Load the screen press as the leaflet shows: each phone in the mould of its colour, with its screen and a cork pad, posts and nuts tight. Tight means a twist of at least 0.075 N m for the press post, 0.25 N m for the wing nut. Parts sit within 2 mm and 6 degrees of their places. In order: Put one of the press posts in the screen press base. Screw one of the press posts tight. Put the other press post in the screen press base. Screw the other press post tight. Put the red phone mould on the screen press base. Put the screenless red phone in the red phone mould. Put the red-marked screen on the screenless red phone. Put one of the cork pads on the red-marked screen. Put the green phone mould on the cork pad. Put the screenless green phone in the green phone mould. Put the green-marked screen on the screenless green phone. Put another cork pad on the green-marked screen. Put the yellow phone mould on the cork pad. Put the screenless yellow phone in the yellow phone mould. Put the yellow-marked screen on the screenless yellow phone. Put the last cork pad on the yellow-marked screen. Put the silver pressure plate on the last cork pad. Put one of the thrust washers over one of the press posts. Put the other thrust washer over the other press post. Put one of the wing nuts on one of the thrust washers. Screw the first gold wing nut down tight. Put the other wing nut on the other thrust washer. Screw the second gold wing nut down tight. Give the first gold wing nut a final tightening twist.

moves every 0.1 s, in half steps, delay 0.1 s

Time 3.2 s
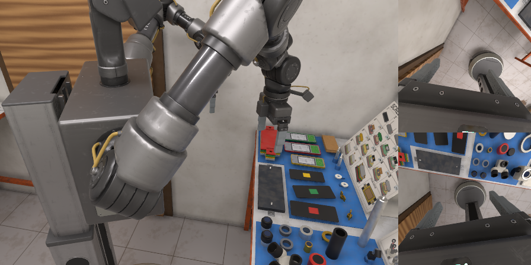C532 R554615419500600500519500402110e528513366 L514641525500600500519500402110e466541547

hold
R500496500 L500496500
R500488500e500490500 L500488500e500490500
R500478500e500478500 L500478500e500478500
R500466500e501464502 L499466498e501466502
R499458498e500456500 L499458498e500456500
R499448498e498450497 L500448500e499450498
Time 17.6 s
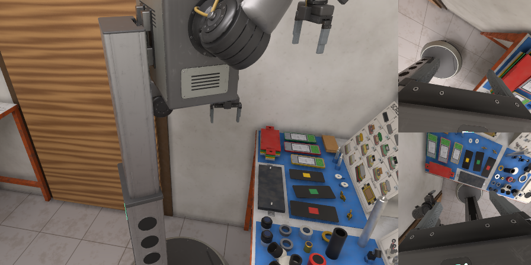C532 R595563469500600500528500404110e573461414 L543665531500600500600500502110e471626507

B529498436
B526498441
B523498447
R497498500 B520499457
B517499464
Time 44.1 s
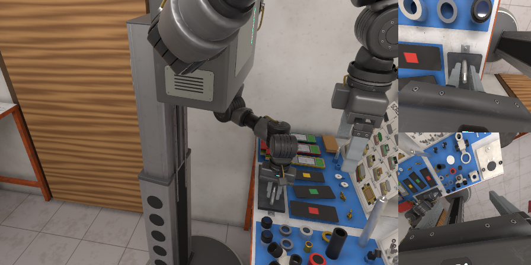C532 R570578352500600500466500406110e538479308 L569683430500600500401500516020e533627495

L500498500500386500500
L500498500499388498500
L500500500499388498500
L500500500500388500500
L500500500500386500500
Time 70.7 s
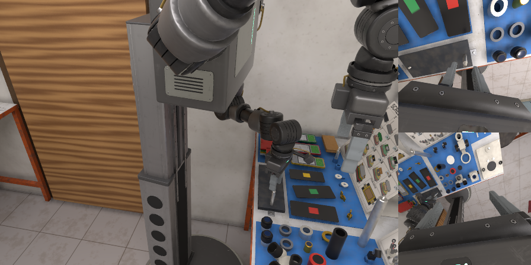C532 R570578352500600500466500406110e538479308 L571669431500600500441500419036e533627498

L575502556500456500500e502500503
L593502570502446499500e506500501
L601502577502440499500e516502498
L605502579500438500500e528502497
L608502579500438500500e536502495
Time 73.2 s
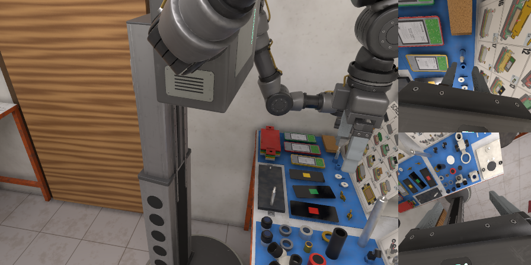C532 R571578352500600500466500406110e538479308 L657671494500600500589500455036e580619496

L495502514
L497502510
hold
hold
hold
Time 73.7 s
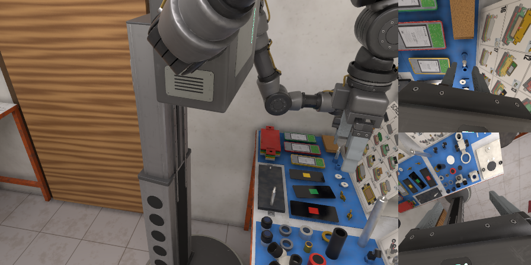C532 R571578352500600500466500406110e538479308 L656671496500600500589500455036e579619497

L500524500
L498548501
L497554500
L500540500
L500534500
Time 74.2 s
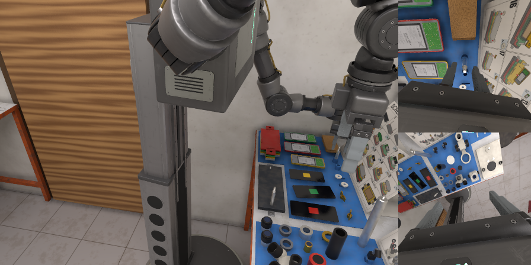C532 R571578352500600500466500406110e538479308 L656681496500600500589500455036e579619495

L500532500
L500524500
L500514500
hold
hold
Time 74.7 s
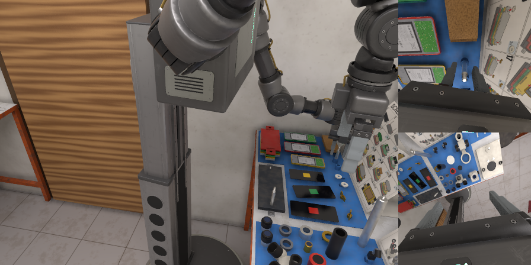C532 R571578352500600500466500406110e538479308 L656686496500600500589500455036e580618494

hold
L500500500500500500464
hold
hold
hold
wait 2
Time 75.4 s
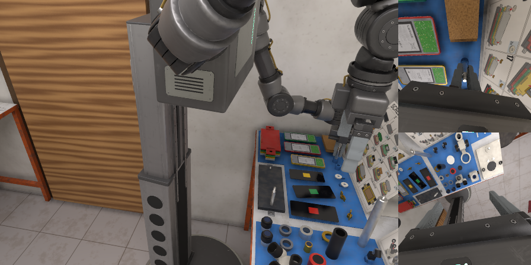C532 R570578352500600500466500406110e538479308 L656686496500600500589500455011e580618494

hold
hold
L500466500
L497438500500498500500
L486446498500490500500
L468478494500480500500
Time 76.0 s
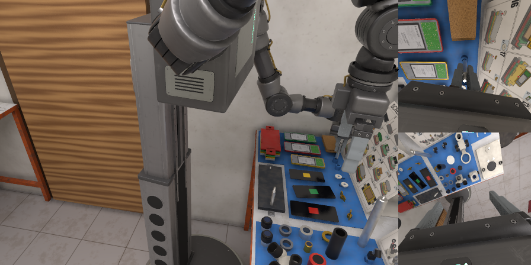C532 R571578352500600500466500406110e538479308 L655677496500600500590500457011e578619495

L439498489500460500500
L413500481500444500500
L392500477498430501500
L382500477498424501500
L379502476498420501500
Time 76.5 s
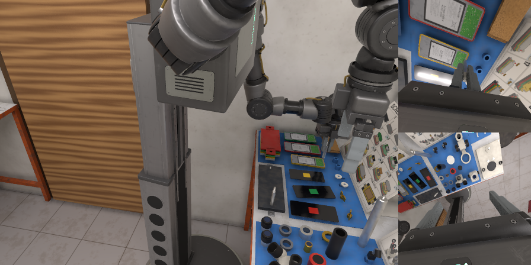C532 R570578352500600500466500406110e538479308 L634677492501600500600499505011e558625500

L378502475500420503500
L379502476500420503500
L379500476501420502500
L379500476500420500500
L378500475500420500500e431482568
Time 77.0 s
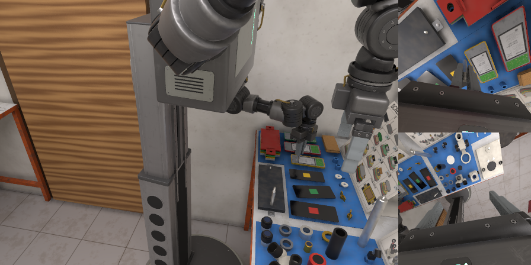C532 R571578352500600500466500406110e538479308 L603677486501600500573499568011e538625517

L385502477498424501500e443480561
L397500480498432501500e459478559
L424500485498450501500
L452500489500468503500
L476502495501484502500
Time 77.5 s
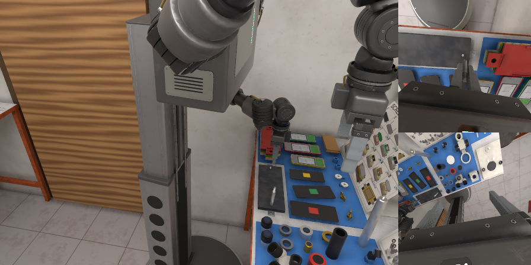C532 R570578352500600500466500406110e538479308 L581677481500600500531500595011e529620529

hold
hold
hold
hold
L500506497
L500514497
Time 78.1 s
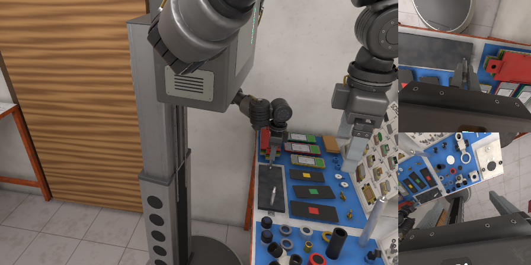C532 R570578352500600500466500406110e538479308 L580677481500600500528500596011e529620530

L499516498
L500512500
L500510500
L500510500
L498508501
